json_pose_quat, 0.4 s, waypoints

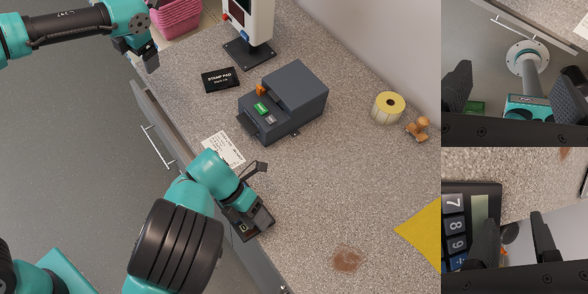R 538 -180 53, 8 -71 -70, 10 -69 72, 38. L 622 286 251, 0 0 -100, 0 -100 0, 94. Camera 254 -388 1001, 35 38 -86, 67 -74 -6
{"right": {"position": [0.538, -0.180, 0.053], "rotation": [0.388, 0.920, 0.059, 0.018], "gripper": 0.038}, "left": {"position": [0.622, 0.286, 0.251], "rotation": [0.001, 1.000, 0.000, 0.000], "gripper": 0.094}}

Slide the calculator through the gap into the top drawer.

{"right": {"position": [0.499, -0.168, 0.060], "rotation": [0.493, 0.835, 0.243, -0.019]}}
